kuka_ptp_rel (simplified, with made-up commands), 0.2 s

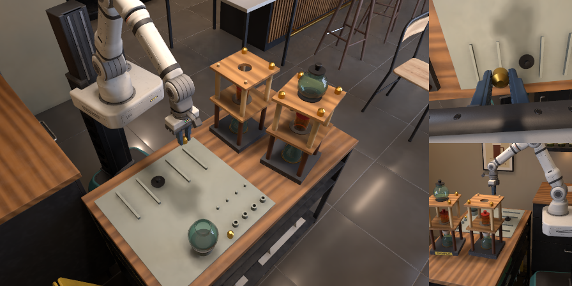R joints 11 22 105 0 52 -1, 553 -94 273, 0 0 -100, -17 -98 0, 23. Torso joints 545. Camera 1094 -644 1082, -40 55 -73, 79 61 2

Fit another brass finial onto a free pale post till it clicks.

PTP_REL {A1 -4.34, A2 -3.77, A3 1.60, A4 0.00, A5 2.16, A6 4.35}
GRIP(0.0)
